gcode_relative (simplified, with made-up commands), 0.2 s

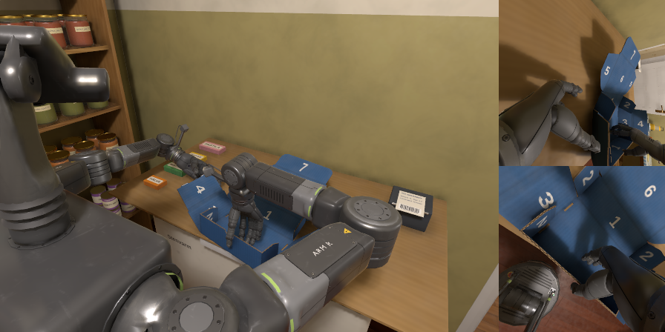R 384 -35 910, -52 1 -85, 85 -3 -52, 58, tips 19 30 126, 21 103 125, 2 103 126, -12 107 122, -28 103 103. L 586 203 936, -46 -89 -9, -72 30 63, 96, tips 15 12 123, 24 -106 124, 7 -107 125, -9 -40 66, -21 -39 60. Base. Camera -98 -350 1469, 76 43 -49, 49 -87 1

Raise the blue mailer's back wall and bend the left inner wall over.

T1 G91 G1 X0.0 Y0.0 Z0.0 A0.0 B0.0 C0.0 S42.3
T2 G91 G1 X8.5 Y-24.2 Z-7.9 A-0.3 B2.8 C2.4 S96.0
